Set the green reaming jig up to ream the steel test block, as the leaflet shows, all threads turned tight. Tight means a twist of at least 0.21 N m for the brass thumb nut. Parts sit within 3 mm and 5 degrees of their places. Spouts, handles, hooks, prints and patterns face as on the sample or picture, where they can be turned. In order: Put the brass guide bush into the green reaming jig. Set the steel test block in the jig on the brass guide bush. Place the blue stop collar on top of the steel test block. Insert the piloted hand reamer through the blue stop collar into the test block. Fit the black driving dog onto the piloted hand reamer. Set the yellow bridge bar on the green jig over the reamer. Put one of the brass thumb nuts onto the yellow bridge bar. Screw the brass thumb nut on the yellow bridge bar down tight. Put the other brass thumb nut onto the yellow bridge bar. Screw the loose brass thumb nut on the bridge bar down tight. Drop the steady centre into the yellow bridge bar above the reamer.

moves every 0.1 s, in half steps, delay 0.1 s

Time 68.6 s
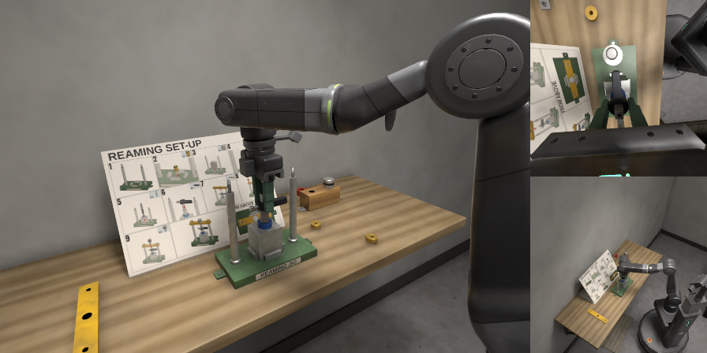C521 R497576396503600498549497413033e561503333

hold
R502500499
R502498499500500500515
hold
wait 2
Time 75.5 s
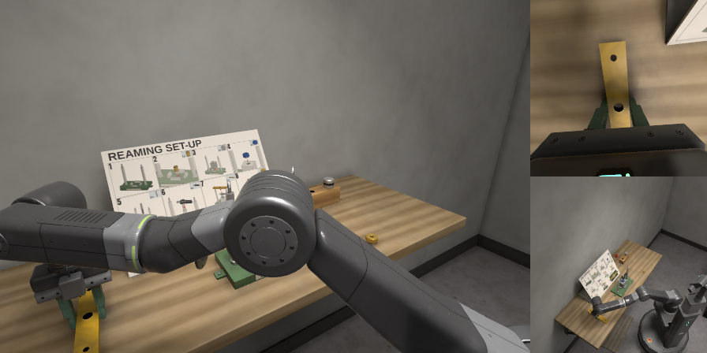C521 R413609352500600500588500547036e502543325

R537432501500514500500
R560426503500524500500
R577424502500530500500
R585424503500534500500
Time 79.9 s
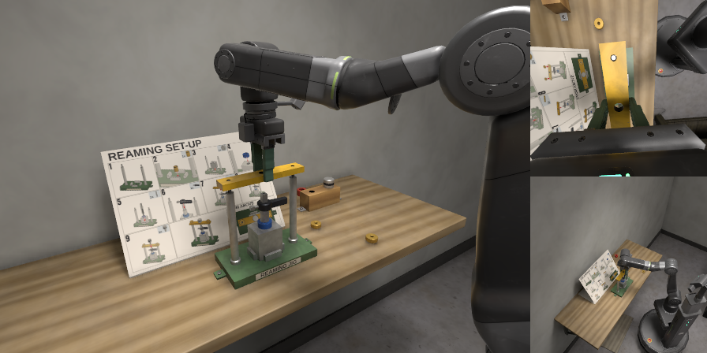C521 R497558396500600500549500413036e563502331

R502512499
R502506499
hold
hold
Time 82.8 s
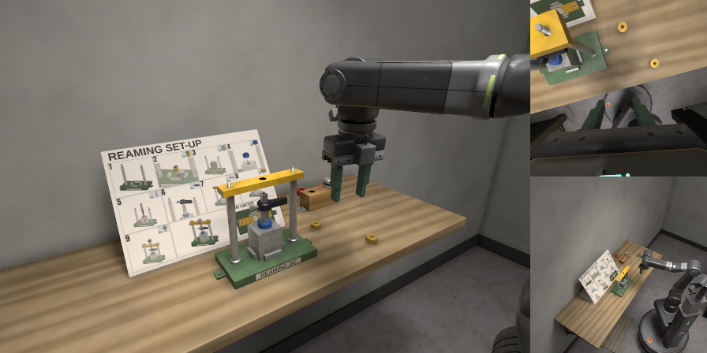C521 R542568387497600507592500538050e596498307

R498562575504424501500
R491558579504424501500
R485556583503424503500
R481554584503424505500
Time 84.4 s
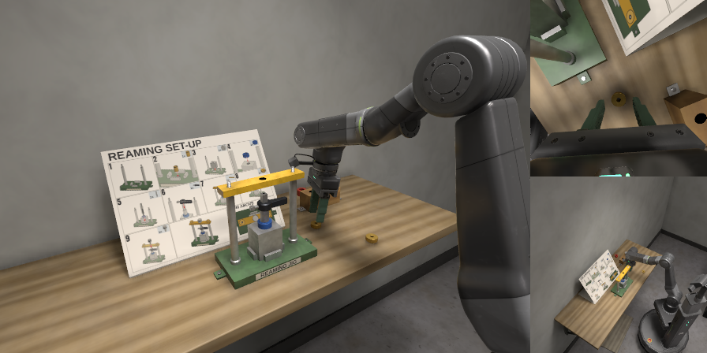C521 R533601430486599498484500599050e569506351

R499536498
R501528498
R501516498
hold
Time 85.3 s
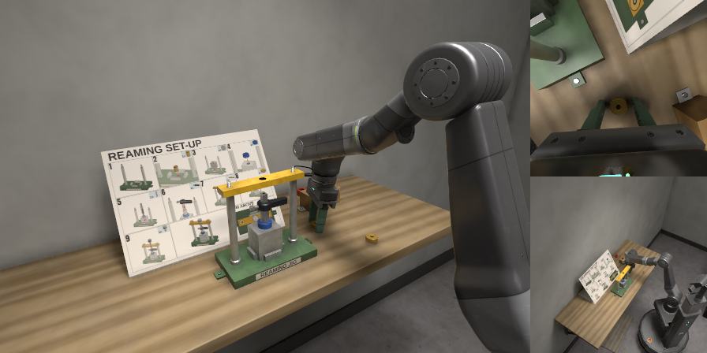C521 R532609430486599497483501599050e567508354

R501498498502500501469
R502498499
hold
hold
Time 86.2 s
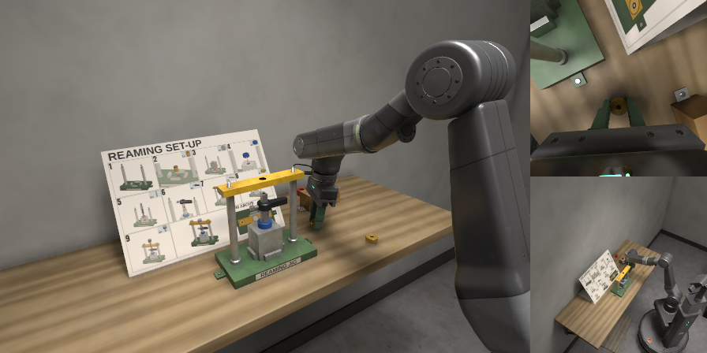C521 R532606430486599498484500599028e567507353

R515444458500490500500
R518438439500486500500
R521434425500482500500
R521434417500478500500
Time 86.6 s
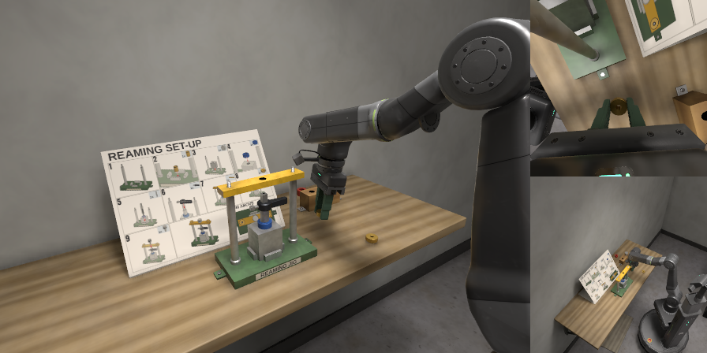C521 R535594420486599497476500597028e572503342

R521434417498478499500
R519432418498478499500
R515432417498476499500
R512432418500474500500
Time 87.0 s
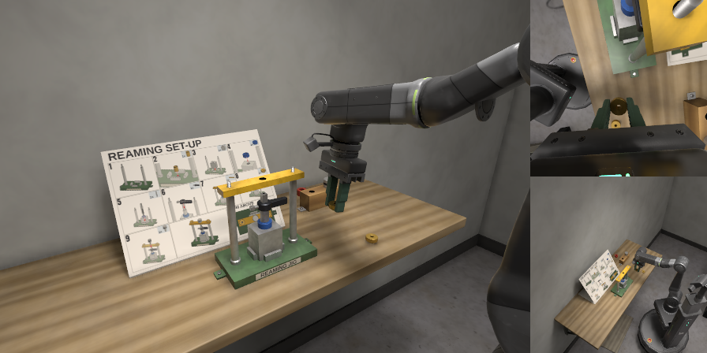C521 R539579402487599495460500592028e582498325

R508430419500474500500
R503428420498474499500
R498428422498474499500
R490428424498472501500
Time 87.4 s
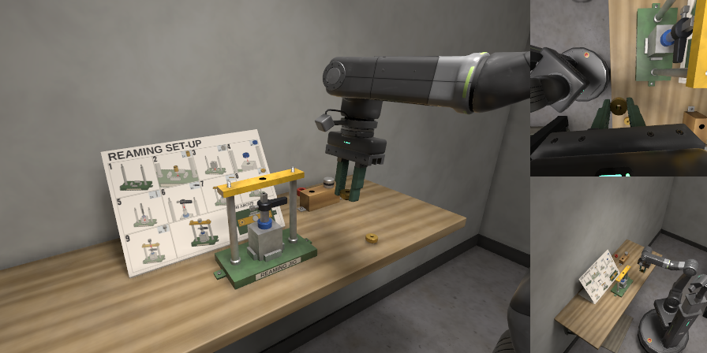C521 R541564384489599493443500582028e592497310

R481426425498472501500
R469426430500474500500
R456428437500474500500
R440434450498472501500
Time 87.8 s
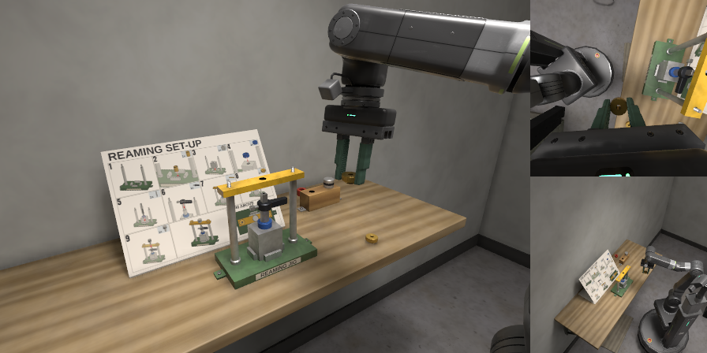C521 R536549368491599491427499569028e601498304

R423442464498472501500
R409456483498474499500
R403470502500474500500
R401486522499474502500
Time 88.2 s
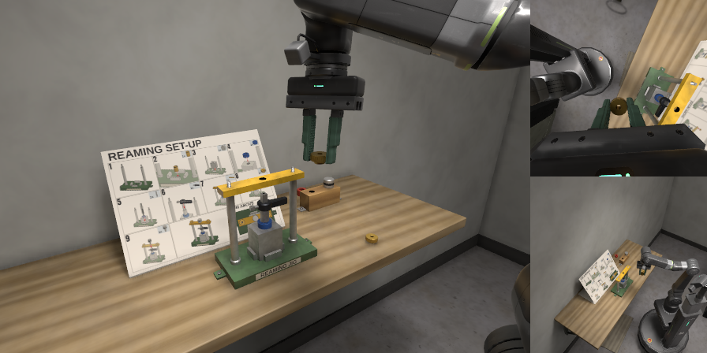C521 R519537362493599489415500553028e595497310

R403500538499476502500
R410514550499478502500
R416522556499478502500
R421526562500478500500
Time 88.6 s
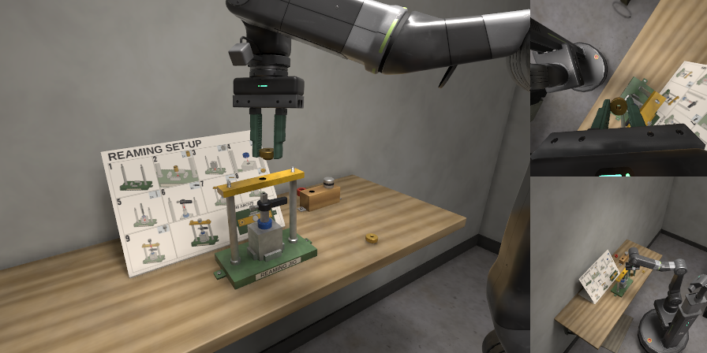C521 R498538371495599487407500536028e575498321

R425530561500480500500
R438530554499482502500
R455528545501486502500
R475532528502492501500
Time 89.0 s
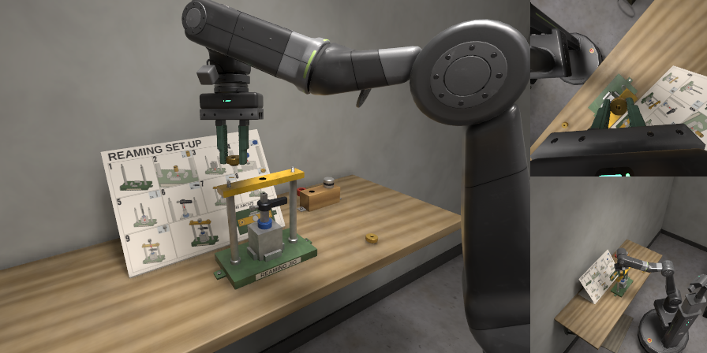C521 R482545383497599486402500522028e556504332

R490534512500496500500
R497520503
R502504501502498501500
R502498499
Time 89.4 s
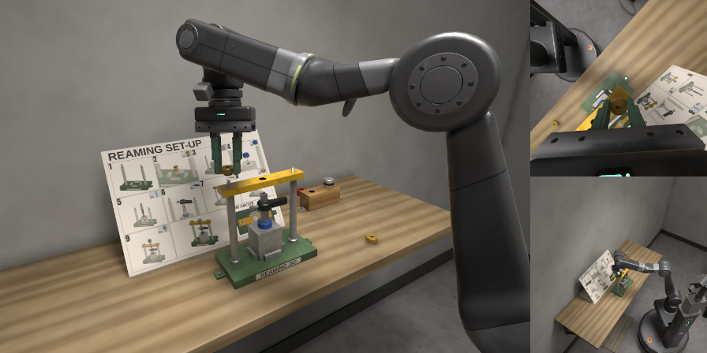C521 R479550386497599486402500519028e552507335

hold
hold
R501510498
R501522496498502501500
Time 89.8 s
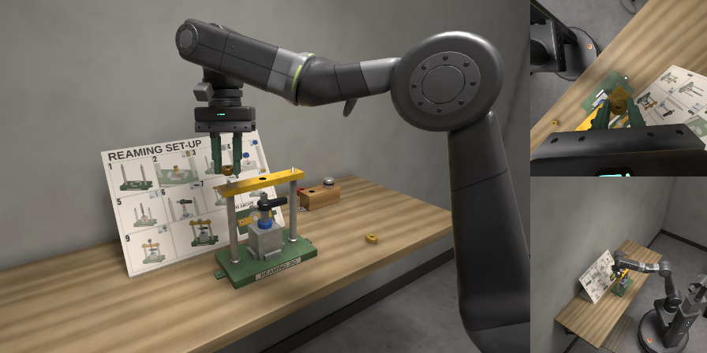C521 R480551386497599487402500518028e552506335

R503526497
R504520499500500500500
R502510501
R502502501
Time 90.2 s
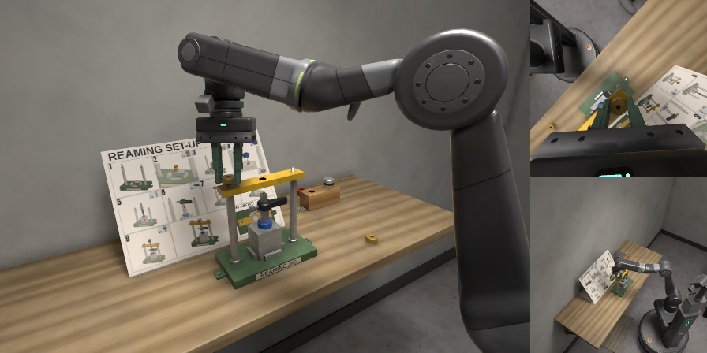C521 R479556386497599486402500519028e553506335

hold
hold
R502500499500500500520
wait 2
R502500501
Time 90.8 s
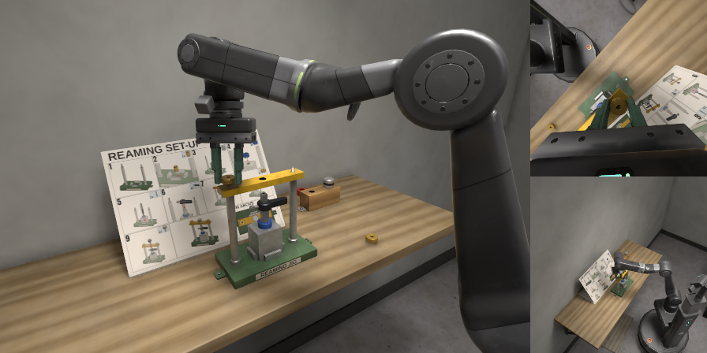C521 R480556386497599486402500519042e553506335

R502498501502492501500
R502498501502478501500
R502498499504462499500
R502498501508446500500
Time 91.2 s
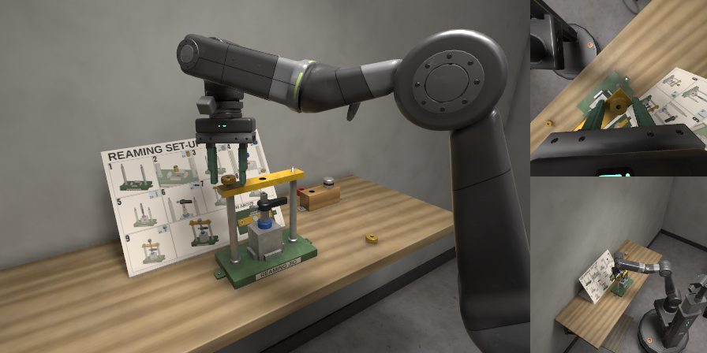C521 R480556386498599487401500511048e552506335

R502496501510434501500
R504496501510430503500
R504500501509430505500
R502502501509434505500
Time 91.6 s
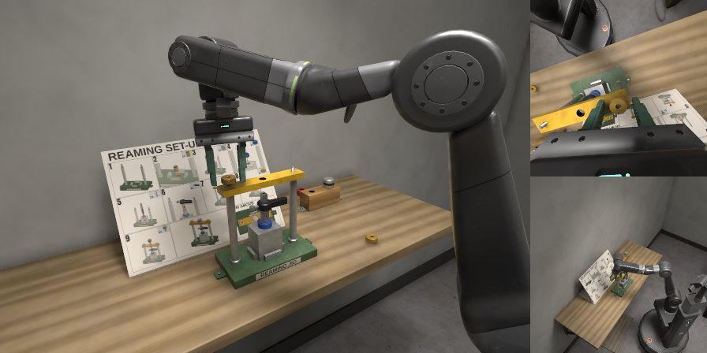C521 R480555386502600493406500466048e551506333

R502502501507444504500
R502500501505458504500
R502498501503476503460
R501498498501490502460
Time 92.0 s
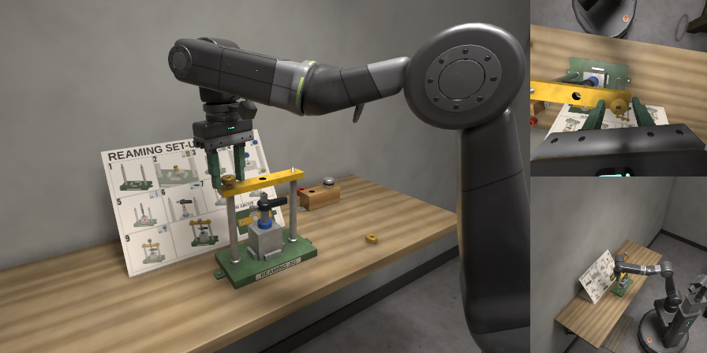C521 R480556386501600499429500430048e553505332

R501500498500498500460
R502500499500500500500
R502500501500500500460
R502498499500500500490
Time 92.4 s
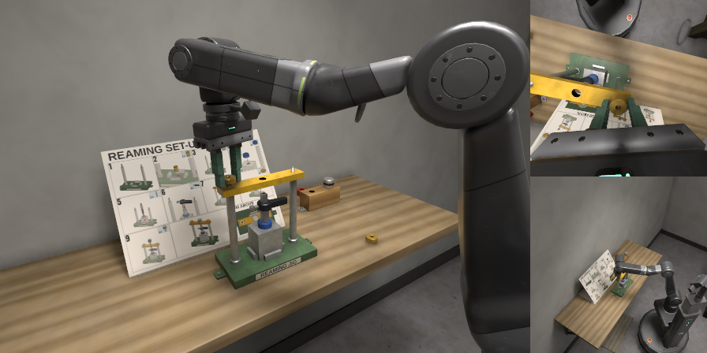C521 R480556386500600500432500427029e554505331

R502498499500500500490
R502498499500500500490
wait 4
R502498499500530500500
R502498499500564500500
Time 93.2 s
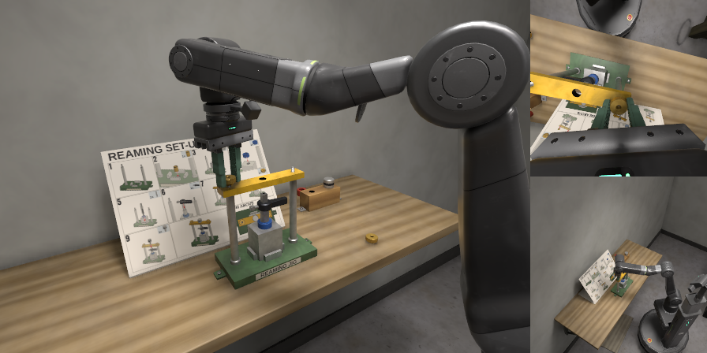C521 R480556386500600500430500429028e554505331

R502498499500588500500
R502498499500602500500
R502498499500610500500
R502498499500612500500
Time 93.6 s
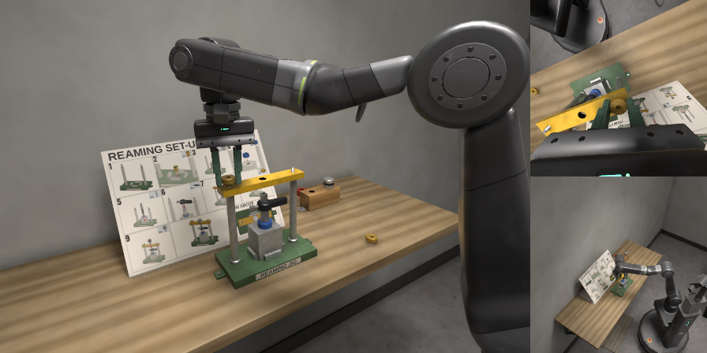C521 R480556386500600500401500490028e554505331

R502498499500610500500
R502498499500610500500
R502498499500612500500
R502498499500612500500
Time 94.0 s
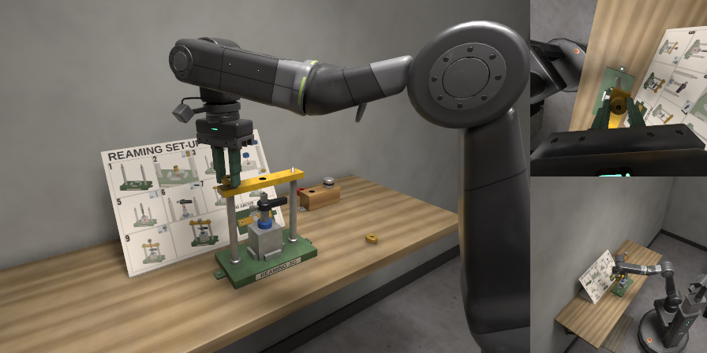C521 R479556386500600500426500567028e554505331

R502498499500610500500
R502498499500610500500
R502498499500610500500
R502498499500612500500
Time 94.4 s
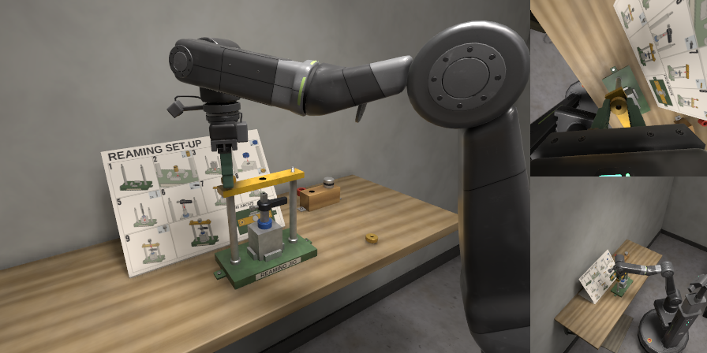C521 R479556386500600500500500600028e554505331

R502498499500612500500
R503498497500610500500
R503498497500610500500
R503498497500612500500
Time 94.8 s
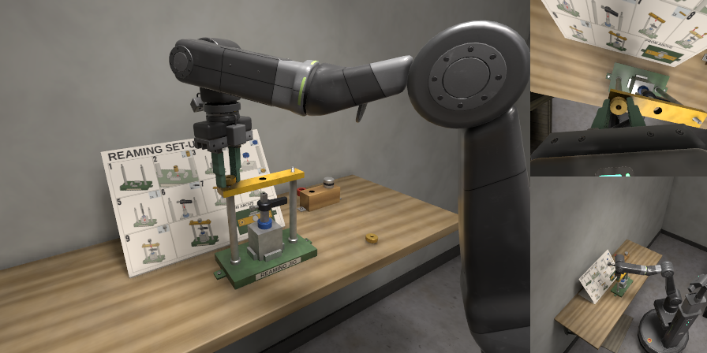C521 R480556386500600500574500567028e554505331

R502498499498612499500
R502498499498610499500
R502498499500610500500
R502498499500610500500
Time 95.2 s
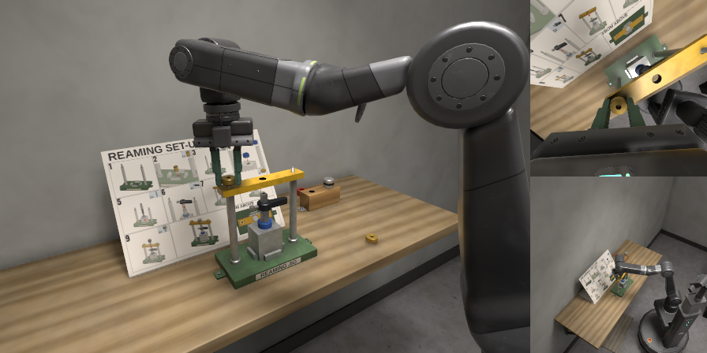C521 R480556386500600500600500490028e554505331

R502498499500612500500
R502498499500608500500
R502498499500594500500
R502496499500576500511
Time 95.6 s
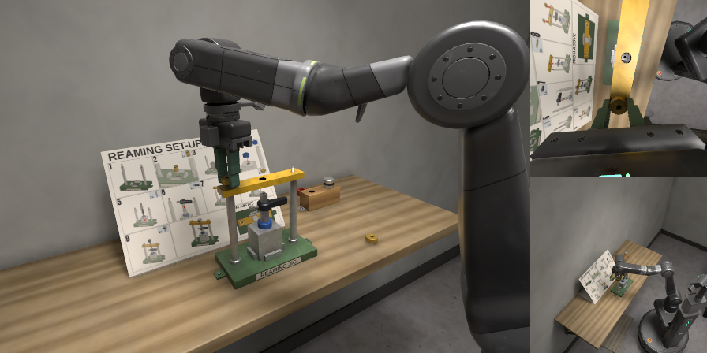C521 R480556386500600500562500421028e554505331

R502496499500544500500
hold
R502496499500502500500
hold
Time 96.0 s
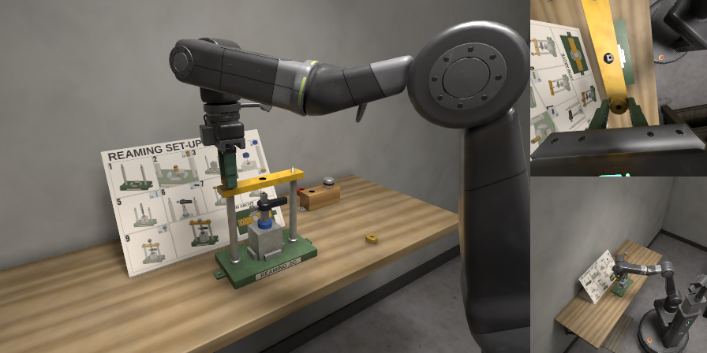C521 R480556386500600500538500408039e554505331

hold
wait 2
R502500499500470500500
R502500499500436500500
R502500501500412500500
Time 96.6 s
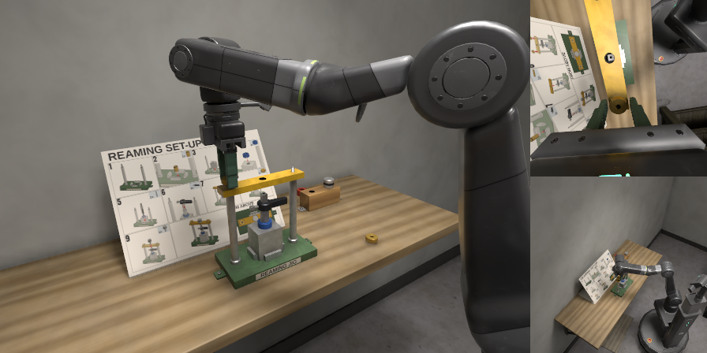C521 R480556386500600500546500411039e554505331

R502498501500398500500
R502498501500392500500
R502498499500390500500
R501500498500388500500
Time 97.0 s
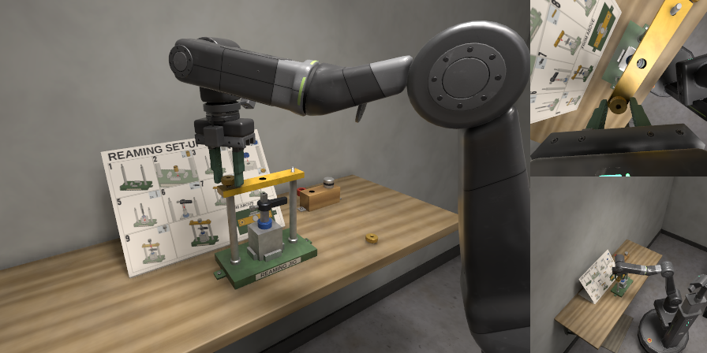C521 R480556386500600500593500464039e554505331

R501500498500388500500
R502500501500390500500
R504498501500390500500
R502498501500390500500
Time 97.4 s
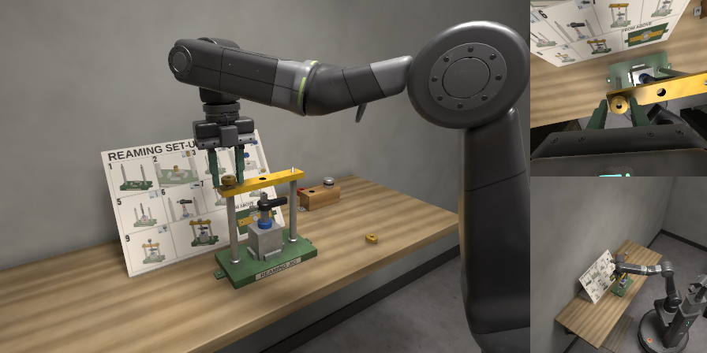C521 R480556386500600500589500546039e554505331

R502498499500388500500
R502500499500388500500
R502498499500390500500
R502498501500390500500
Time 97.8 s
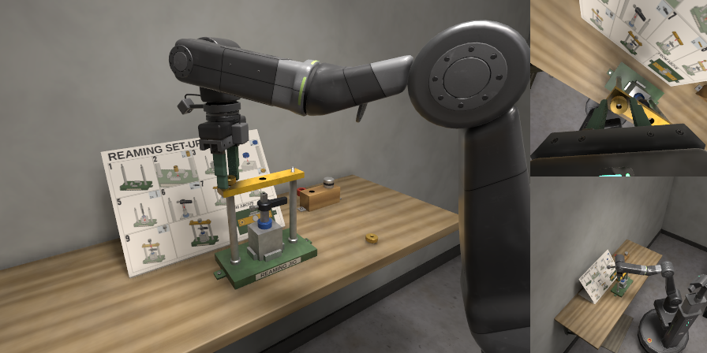C521 R480556386500600500525500597039e554505331

R502500501500390500500
R502500501500390500500
R502498499500388500500
R502498499500388500500
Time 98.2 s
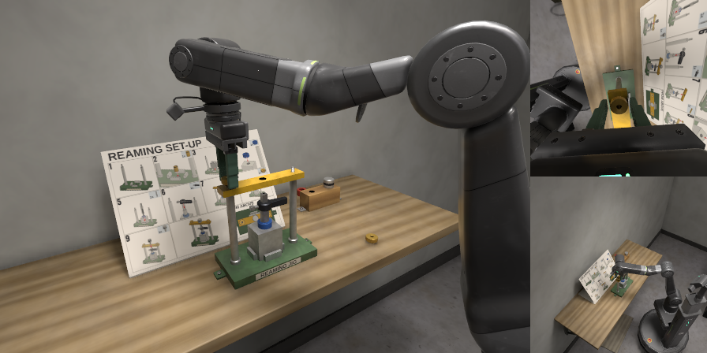C521 R480556386500600500446500584039e554505331

R502498499500390500500
R502500501500390500500
R500500500499390502500
R502498501499390502500
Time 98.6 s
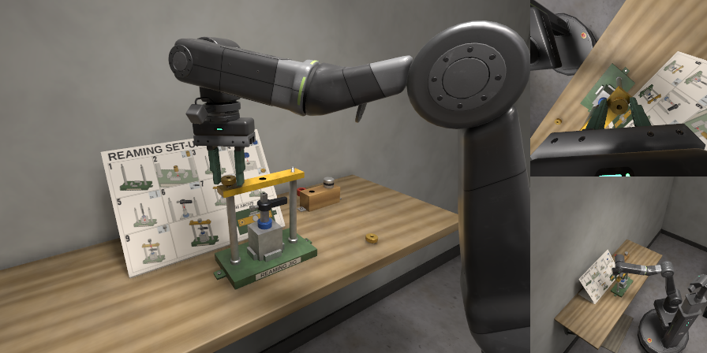C521 R480556386500600500401500516039e554505331

R502498499500392500500
R502498499502404501500
R502500501500424500500
R502498501500458500500
